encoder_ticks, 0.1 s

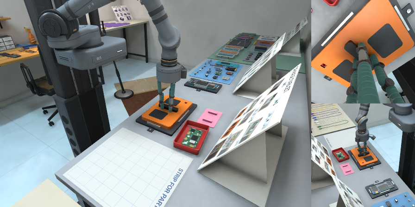R joints 66 -98 54 98 -7 33 23, 451 70 44, -2 1 -100, 0 -100 -1, 33. Torso joints 863. Base. Camera 800 -538 488, -48 71 -52, 83 55 -2
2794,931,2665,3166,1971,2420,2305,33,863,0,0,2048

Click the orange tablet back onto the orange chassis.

2791,937,2666,3163,1977,2426,2295,0,863,0,0,2048
